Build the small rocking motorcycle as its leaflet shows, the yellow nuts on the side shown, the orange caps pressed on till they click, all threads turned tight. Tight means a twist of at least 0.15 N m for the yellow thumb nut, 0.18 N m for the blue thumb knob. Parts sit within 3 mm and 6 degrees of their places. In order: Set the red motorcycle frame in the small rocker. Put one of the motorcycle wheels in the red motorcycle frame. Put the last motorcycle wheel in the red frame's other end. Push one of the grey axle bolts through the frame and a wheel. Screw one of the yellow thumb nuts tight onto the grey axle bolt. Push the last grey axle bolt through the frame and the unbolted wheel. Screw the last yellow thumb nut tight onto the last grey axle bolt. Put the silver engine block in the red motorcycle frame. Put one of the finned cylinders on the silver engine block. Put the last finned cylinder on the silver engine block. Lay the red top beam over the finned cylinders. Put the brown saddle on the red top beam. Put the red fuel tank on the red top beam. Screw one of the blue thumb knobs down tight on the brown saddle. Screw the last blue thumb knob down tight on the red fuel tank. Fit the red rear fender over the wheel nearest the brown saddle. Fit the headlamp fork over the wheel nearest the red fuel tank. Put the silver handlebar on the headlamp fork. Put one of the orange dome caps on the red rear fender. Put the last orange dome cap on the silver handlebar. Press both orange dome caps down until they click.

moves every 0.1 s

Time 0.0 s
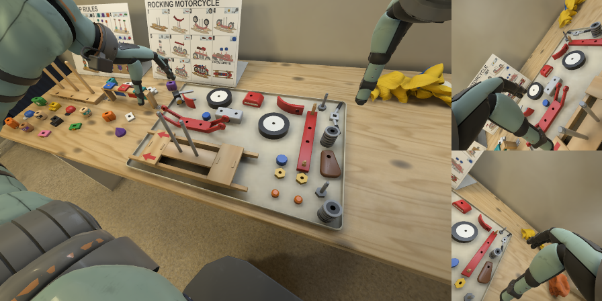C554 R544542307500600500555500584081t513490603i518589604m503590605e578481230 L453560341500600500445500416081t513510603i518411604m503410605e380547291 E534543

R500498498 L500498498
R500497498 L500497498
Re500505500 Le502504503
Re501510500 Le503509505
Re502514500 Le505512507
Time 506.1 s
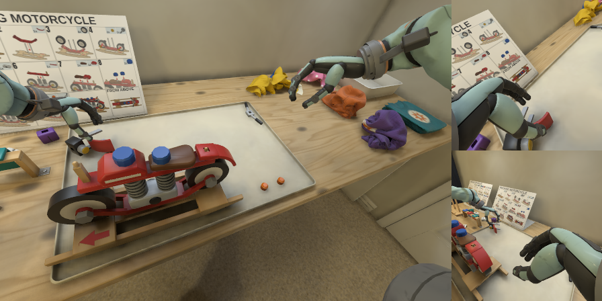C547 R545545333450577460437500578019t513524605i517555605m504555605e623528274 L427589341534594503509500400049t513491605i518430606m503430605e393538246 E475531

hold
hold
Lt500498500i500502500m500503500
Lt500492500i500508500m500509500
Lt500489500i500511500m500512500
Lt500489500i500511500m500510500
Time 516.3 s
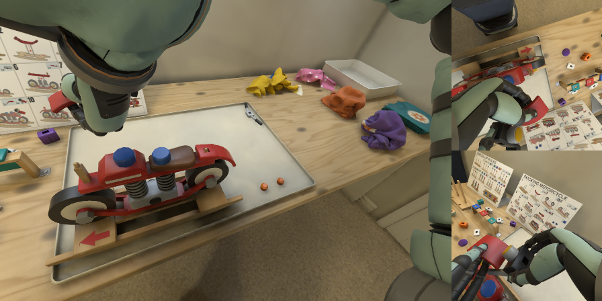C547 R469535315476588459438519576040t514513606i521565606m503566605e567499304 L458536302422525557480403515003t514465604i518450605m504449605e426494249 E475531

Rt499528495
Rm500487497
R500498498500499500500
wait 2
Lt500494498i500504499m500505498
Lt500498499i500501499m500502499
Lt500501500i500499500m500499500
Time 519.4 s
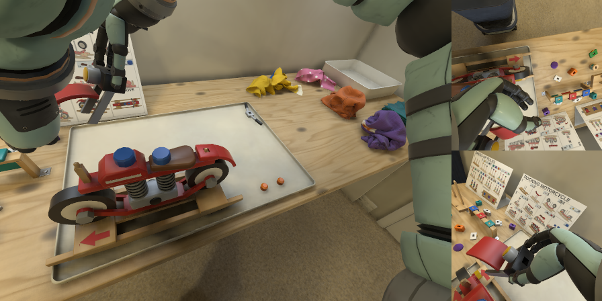C547 R462538320476588458438519576040t512513606i521565606m503566606e560501306 L442534289414525544477403511024t513478605i518443606m503442605e416489237 E475531

L449498483500488500500e466510477
L448498483500488500500
R500496498 L449498483500488500500
R499492492502502498500 L449499482500488501500
R496488485505505496500e490481487 L450499483500489501500
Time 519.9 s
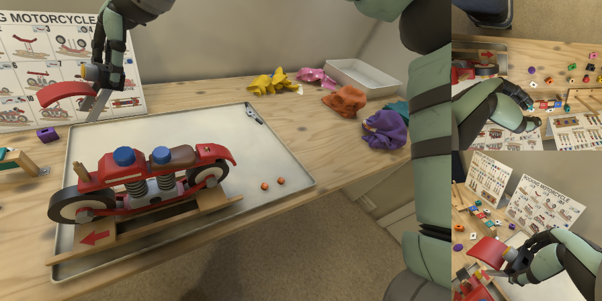C547 R461536319477589460439519577040t512513606i521565606m503566606e560499305 L414534279407526524475403506023t513478605i518443606m503442605e399494221 E475531

R492484473509509492500e481470477 L453498484500490500500
R488484463513512489500e472469472 L459498485500491500500
R486496459514513487500e464477475 L470499489500493501500
R486510460514513487500e459488481 L482499494499496501500
R489524467512510490500e461500491 L493499498
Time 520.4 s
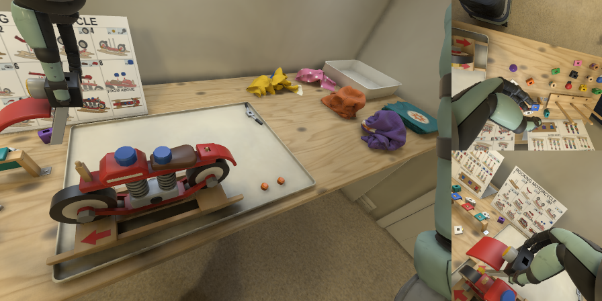C547 R455534302490598485460510591040t512513606i521565606m503566606e545486293 L394534273404526511474403503023t513478605i518443606m503442605e391499212 E475531

R493534475509508493500e465506495 L500498500500499500500
R496533484506505495500e473506496
R498526490503503497500 L502498499
R500516495
R501507498
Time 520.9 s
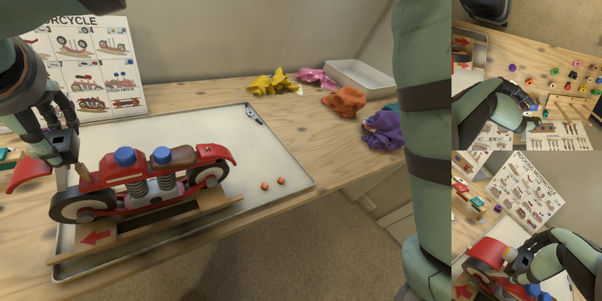C547 R452550294498600495469504595040t512513606i521565606m503566606e532488290 L394534273404526510474403503023t513478605i518443606m503442605e391499211 E475531

R502502499
R502500499500500500500
hold
hold
hold
hold
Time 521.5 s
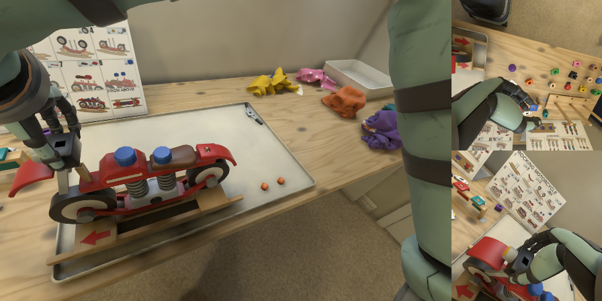C547 R452551293498600495469504595040t512513606i521565606m503566606e532488290 L394534273404526510474403503023t513478605i518443606m503442605e391499211 E475531

R502498500 L503498500
R503498501
L503498500
hold
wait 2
R501499499
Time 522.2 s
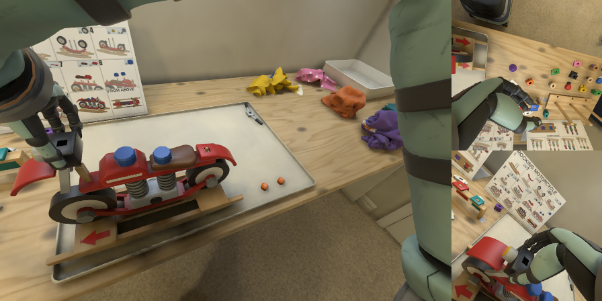C547 R453551294498600495469504595040t512513606i521565606m503566606e532488290 L394534273404526510474403503023t513478605i518443606m503442605e391499212 E475531

R501501499
R502502499
R502503500501500500500
R502504500
R501504499500500500500
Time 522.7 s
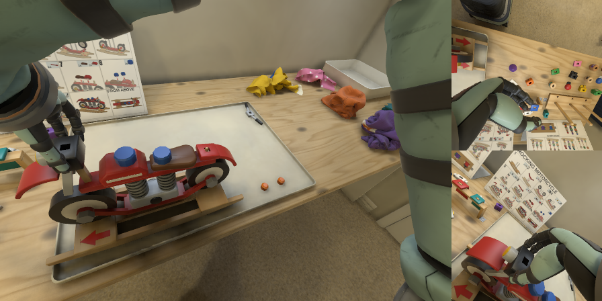C547 R453553294498600496469503595040t512513606i521565606m503566606e532489290 L394534273404526510474403503023t513478605i518443606m503442605e391499212 E475531

R501504499
R501504500
R502503500
R502502499500500500500
R501501499
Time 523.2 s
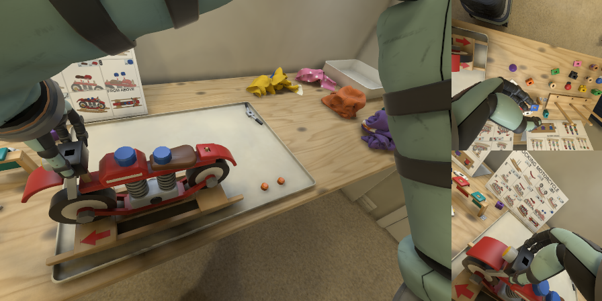C547 R453556294499600496469503595040t512513606i521565606m503566606e531490291 L394534273404526510474403503023t513478605i518443606m503442605e391499212 E475531

hold
hold
R502500499
R502504499
R502510500
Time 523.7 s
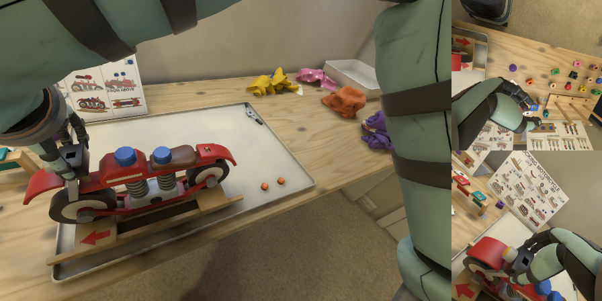C547 R453558294499600496469503595040t512513606i521565606m503566606e530490291 L394534273404526510474403503023t513478605i518443606m503442605e391499212 E475531

R502515500
R501516500
R501514499
R502509499
R502504499
